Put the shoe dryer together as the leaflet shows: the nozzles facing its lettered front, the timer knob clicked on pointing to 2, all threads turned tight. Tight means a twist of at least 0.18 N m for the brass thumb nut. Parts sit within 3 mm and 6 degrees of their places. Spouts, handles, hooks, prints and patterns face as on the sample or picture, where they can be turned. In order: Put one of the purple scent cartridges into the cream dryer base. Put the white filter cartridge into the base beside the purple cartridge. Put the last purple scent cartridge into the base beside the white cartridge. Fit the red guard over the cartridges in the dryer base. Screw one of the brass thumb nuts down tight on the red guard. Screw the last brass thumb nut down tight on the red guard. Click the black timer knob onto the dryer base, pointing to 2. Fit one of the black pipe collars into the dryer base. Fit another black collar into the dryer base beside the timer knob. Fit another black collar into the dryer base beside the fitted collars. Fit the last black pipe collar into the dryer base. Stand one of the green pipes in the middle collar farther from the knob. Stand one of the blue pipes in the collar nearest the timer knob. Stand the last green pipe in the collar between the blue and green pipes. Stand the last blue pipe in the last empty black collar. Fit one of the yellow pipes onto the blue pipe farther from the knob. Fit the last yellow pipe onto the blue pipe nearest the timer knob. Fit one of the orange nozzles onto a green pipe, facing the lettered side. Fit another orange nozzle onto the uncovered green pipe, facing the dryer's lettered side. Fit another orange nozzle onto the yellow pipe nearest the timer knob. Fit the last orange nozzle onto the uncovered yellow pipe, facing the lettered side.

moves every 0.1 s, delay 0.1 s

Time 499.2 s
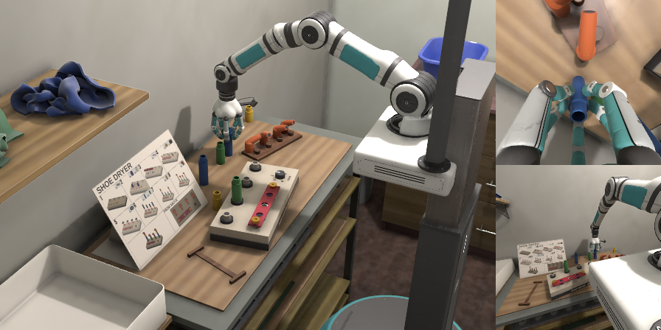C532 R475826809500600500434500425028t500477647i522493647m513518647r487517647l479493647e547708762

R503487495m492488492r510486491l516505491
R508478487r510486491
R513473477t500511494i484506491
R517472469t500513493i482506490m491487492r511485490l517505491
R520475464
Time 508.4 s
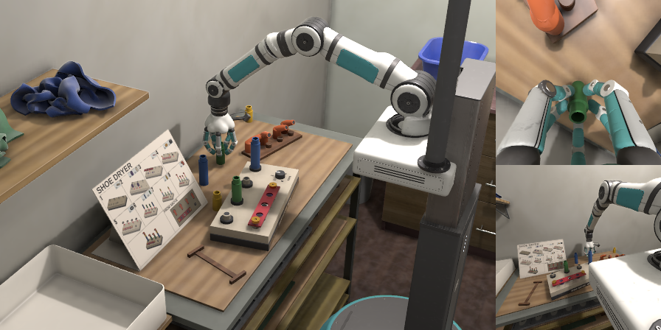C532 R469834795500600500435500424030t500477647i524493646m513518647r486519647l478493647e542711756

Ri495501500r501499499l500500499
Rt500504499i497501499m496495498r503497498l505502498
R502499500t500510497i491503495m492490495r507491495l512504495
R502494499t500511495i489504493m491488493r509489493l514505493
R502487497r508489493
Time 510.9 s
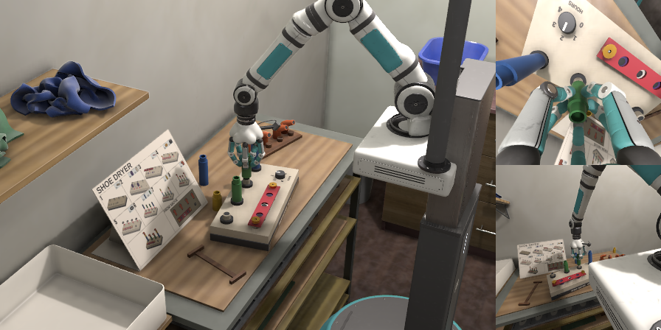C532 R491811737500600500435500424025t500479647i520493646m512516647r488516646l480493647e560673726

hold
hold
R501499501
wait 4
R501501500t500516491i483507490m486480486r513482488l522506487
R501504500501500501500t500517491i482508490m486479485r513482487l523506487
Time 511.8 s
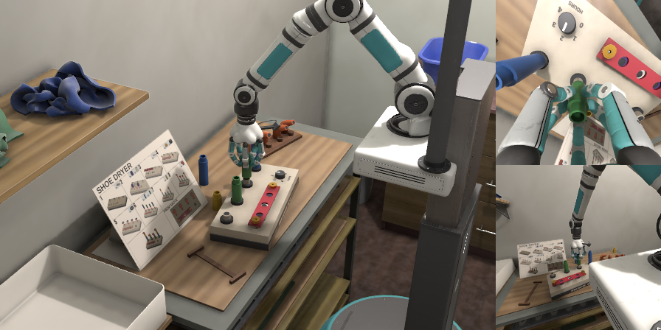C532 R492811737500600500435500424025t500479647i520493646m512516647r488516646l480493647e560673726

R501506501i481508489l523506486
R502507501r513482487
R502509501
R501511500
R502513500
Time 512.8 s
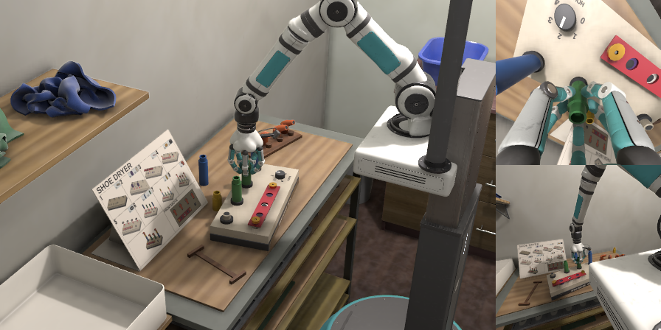C532 R491818737499600501435500424024t500479647i520493646m512516646r489516646l480494646e556676727

R502500501
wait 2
R502499500t500509496i489504495m493490494r507490494l512503494
Rt500499500i499500500m500499500r500499500l501500500
Ri501500500m501500500r500501500l500500499
Rm500501500l500500499
Rt500500499i501500499m500500499r500500499l500500499
Rt500499500m500501500r500500499
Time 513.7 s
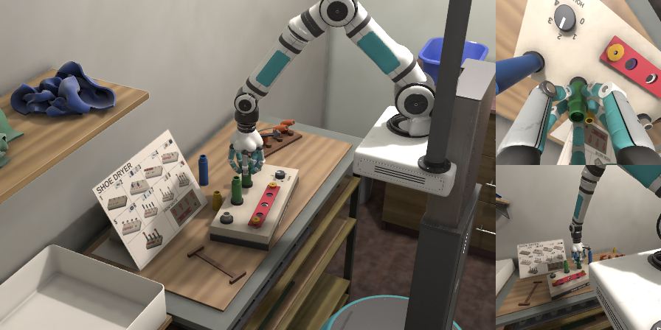C532 R491817737499600501435500424029t500477647i522492646m513518647r487518647l478493647e556676726

R501499501t500499500
R501493501t500496500i504499500m503503500r498503500l497499500
R500485501t500493500i507498501m506508500r495508500l492497500
R496474503i507498501r495508500
R490466506t500496500m503505500r496505500l495498500
R481471511
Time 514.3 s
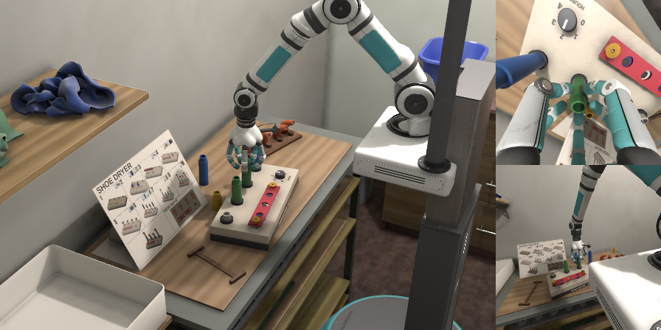C532 R490811738499600501435500424043t500470647i528491646m517524647r483524646l472491646e559673726

R473482516
R464493521
R458500525
R456504529499500500500
R458506530
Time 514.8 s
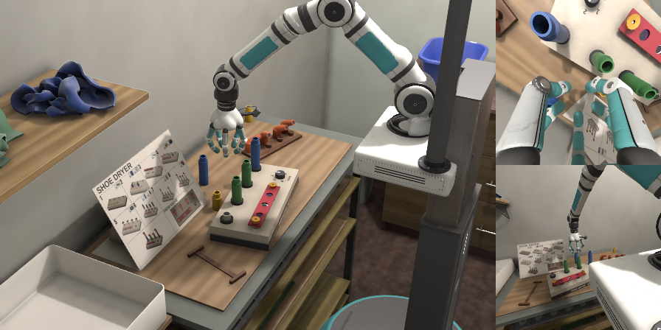C532 R473803748500600501435500424047t500469647i530490647m518526647r481526646l470490646e554679730

R465511527
R473516521
R484518513
R493516507
R499510502
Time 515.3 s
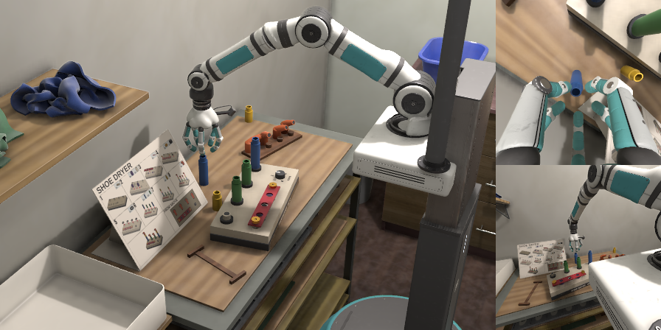C532 R456811761500600500435500424047t500469647i530490647m518526647r481526646l470490646e541697737

R501504501
hold
R501499500
hold
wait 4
R502513500t500504500i497501500m498497500r502498500l503501500
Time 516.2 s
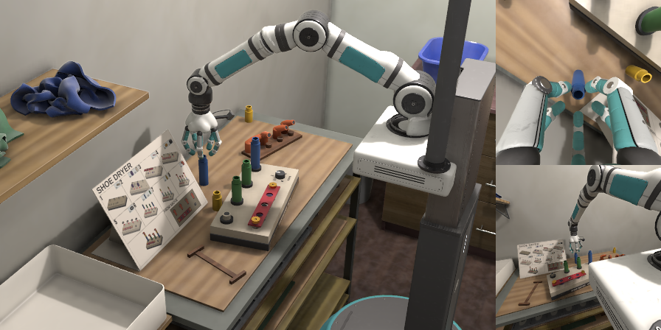C532 R455814761500600500435500424047t500469647i530490647m518526647r481526646l470490646e540699738

R502526500t500505500i495502500m497495500r502497500l504501500
R502529501t500505500i495502500r502497500l504501500
R501522501t500505500i495502500m497495500r502496500l504501500
R502513500t500505500i495502500m497495500r502497500l504501500
R501504500t500505500i495502500m497495500r503497500l504501500
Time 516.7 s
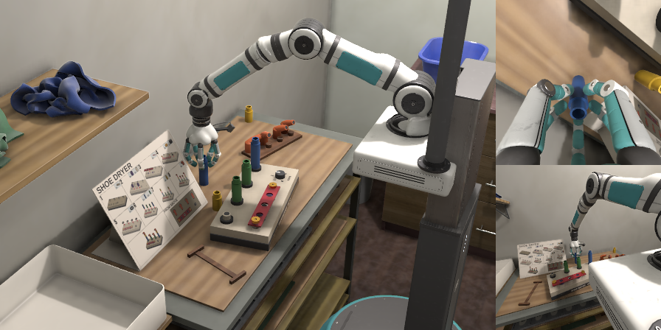C532 R455826761500600500435500424035t500476647i524492647m515520647r484522646l474492646e537706739

R502500500t500505500i495502500m496495500r503497500l504502500
Rt500500499i494502499m499499499r503496500l504502500
Rt500499499i499500499l505502500
Rt500505498i496501497m496494497r502497498l503501498
Rt500510497i489503495m492489495r505493496l509503495
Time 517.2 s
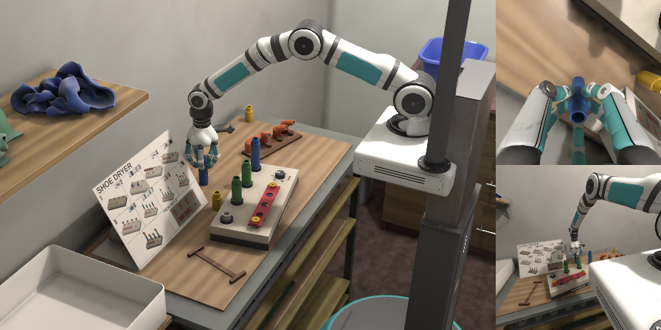C532 R455826761500600500435500424030t500477647i521494647m513518647r487519647l479493647e537706739

Rt500511496i486504493m491487493r507491494l511504493
R501496500i487504494
R501490499r507491494
R503480494m491488493l511503495
R506471486
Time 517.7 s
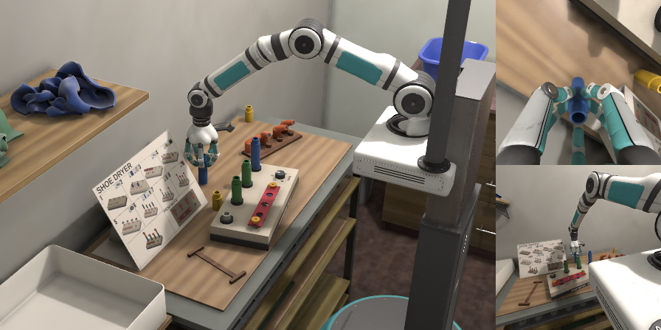C532 R455824760500600500435500424027t500480647i519494647m512517647r487518646l479494646e537705738

R508467476t500510495m490487492r507490494l512503494
R510470466t500511494i486505492m490486491r508489493l514504493
R512476458t500513493i484505491m489485490r509488492l515505492
R513482455m488484490r510487492l516505492
R514484455
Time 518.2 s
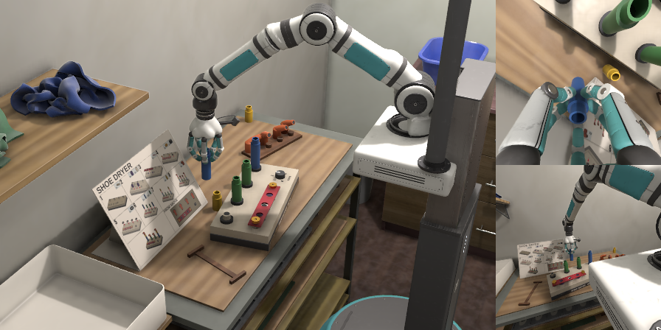C532 R460809743499600500435500424026t500480646i518494646m512517647r486518646l479494646e544691730

R515485455
R516485454
R517486454
R517486455
R517486455
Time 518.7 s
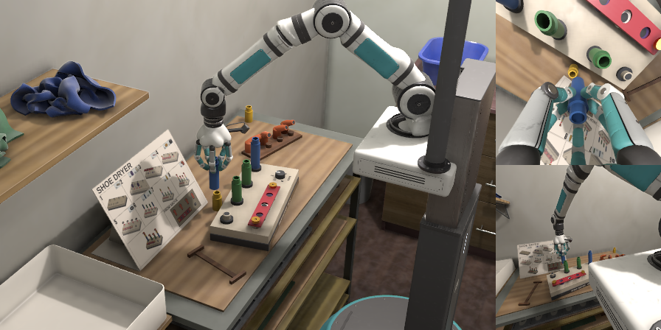C532 R467802717499600500435500424026t500480646i518494646m512517647r486518646l479494646e550681718

R516487455
R516490456
R515497461
R512505468
R508510478m488484489r510488492l515505492
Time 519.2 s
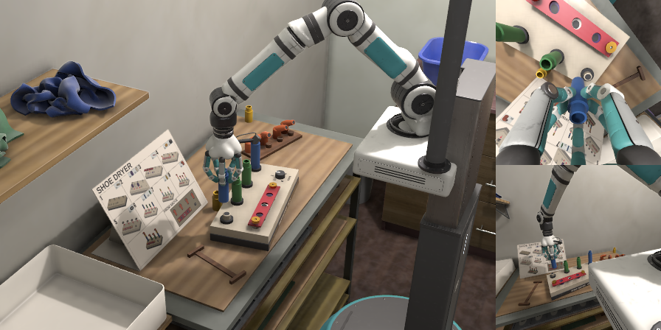C532 R475798693499600500435500424026t500480646i518494646m512517647r486518646l479494646e557675708

R505513489
R503510496
R502505499
hold
hold
